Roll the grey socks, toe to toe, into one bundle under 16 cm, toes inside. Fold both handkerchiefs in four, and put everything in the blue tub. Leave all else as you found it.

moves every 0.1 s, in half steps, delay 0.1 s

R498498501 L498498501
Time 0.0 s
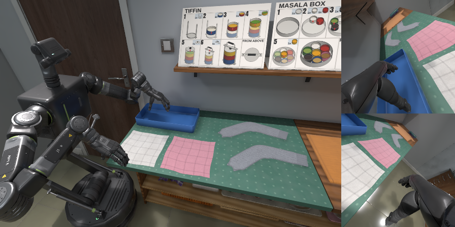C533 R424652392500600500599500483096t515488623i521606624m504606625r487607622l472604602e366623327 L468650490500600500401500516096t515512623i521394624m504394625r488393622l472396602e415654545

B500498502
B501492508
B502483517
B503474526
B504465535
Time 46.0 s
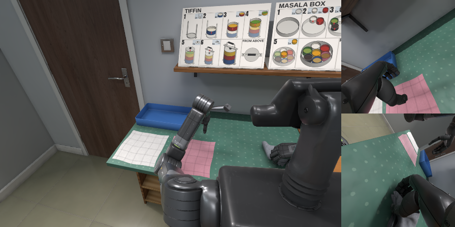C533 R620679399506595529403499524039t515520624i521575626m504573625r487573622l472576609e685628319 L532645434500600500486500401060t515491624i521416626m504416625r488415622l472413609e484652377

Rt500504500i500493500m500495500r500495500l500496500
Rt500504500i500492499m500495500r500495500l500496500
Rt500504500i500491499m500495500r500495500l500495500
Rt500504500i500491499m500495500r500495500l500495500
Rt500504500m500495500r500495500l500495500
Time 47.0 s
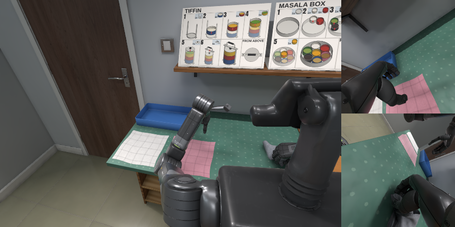C533 R620679399506595529403499524014t516533625i521564626m504558626r487558622l472560610e685628319 L532645434500600500486500401060t515491624i521416626m504416625r488415622l472413609e484652377

Rt500501500i500495499m500499500r500498500l500498500
Rt501508498i500491498m500497499r500494500l500495500
Rt502515495i500488497m500495498l500495500
Rt502519492i500486495m501494497
Rt501513494m501495498r500497500l500497500
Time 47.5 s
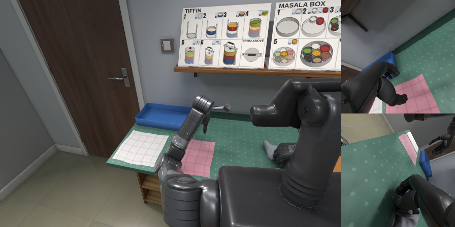C533 R620679399507595529403499524000t516541623i521556625m504554625r487552622l473554610e685628319 L532645434500600500486500401060t515491624i521416626m504416625r488415622l472413609e484652377

Rt501510496i500492497m500496499
R502502499t500509497
Ri499493498m500497499
Rt500508498i499494498
R502502499t500506498
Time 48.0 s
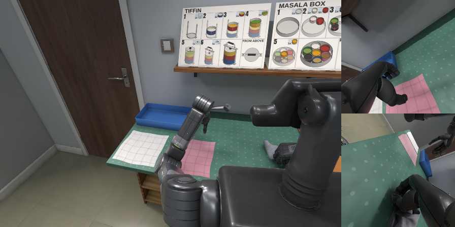C533 R620679399507596529403499524000t516541623i521556625m504553625r487550622l472552610e685628319 L532645434500600500486500401060t515491624i521416626m504416625r488415622l472413609e484652377

Rt500504499i500496499m500498499
R501502502t500502499i500497499
Rt500501500m500499500
Rt499500500i500498500r500499499
Rt499500500
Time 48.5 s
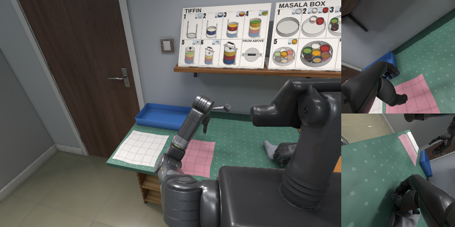C533 R620679399507596529403500524000t516540623i521556625m504553625r487550622l472552610e685628319 L532645434500600500486500401060t515491624i521416626m504416625r488415622l472413609e484652377

Rt499500500l500499500
hold
hold
Rr500499500
hold
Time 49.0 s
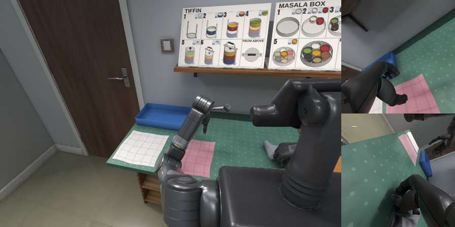C533 R620679399507596529403499524000t515539624i521555625m504553625r487549621l472551610e685628319 L532645434500600500486500401060t515491624i521416626m504416625r488415622l472413609e484652377

Rt499500500
hold
hold
R502502499t501506499i500497499m500498500
R502500499t501514495i499492497m500496498
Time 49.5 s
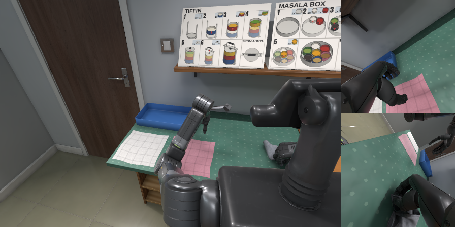C533 R620679399507596529403499524000t515538624i521555625m504553625r487548621l472551610e685628319 L532645434500600500486500401060t515491624i521416626m504416625r488415622l472413609e484652377

Rt503522491i499488495m501494497l500499500
R503496501497500499500t503524489i499486494m501493496r500499500
R506478506488500501500
R509460511478500503500
R515450519470498505500t501516493i499490496m500495497
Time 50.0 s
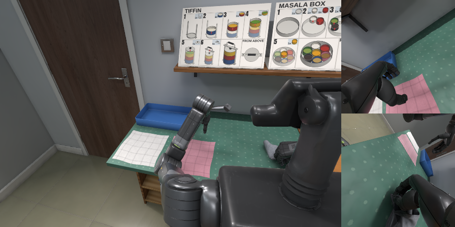C533 R621677400506597524403500524000t516541624i521554625m504552625r487548621l472550610e684628320 L532645434500600500486500401060t515491624i521416626m504416625r488415622l472413609e484652377

R515454523467494508500t501509497i499493498m500497499
R521462532466492506500
R522470536466490506500t501512495i499492497m501496498
R525480541466488506500t501516494i499490496m501495498
R526488543467486505500t502518493i499489496l500499500
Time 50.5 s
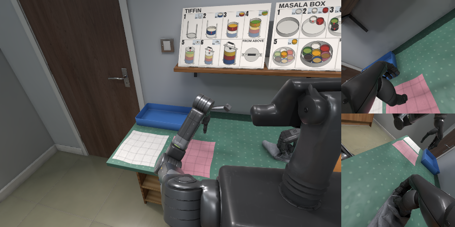C533 R626668406500600496402501518000t516540624i521554625m504552625r487548621l472550610e679626334 L532645434500600500486500401060t515491624i521416626m504416625r488415622l472413609e484652377

R529500543469484504500t502521491i499488495m500494497
R529510543472484502500t502523490i499487495m500493497
R525516538478488500500t502524489i499486494
R521516532484490501500
R514510517490494499500t502524489i498486494
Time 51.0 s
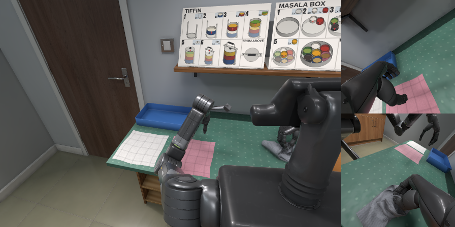C533 R633670416499596473400500506000t516540624i522554626m504551625r487548621l472549610e665625353 L532645434500600500486500401060t515491624i521416626m504416625r488415622l472413609e484652377

Rt501517493i497490496m501495497
Rt501515495i498491497m501496498
R499498498502500499500t500511496i499493497m500497498
R499498498
hold
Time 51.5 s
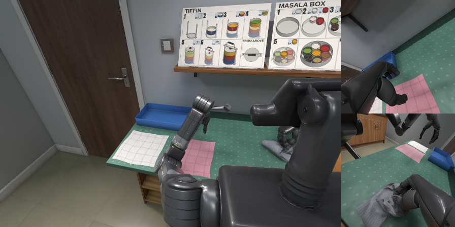C533 R634671417499595470400500504000t516540624i522554626m504551625r487547621l472549610e659624358 L532645434500600500486500401060t515491624i521416626m504416625r488415622l472413609e484652377

hold
hold
hold
hold
hold
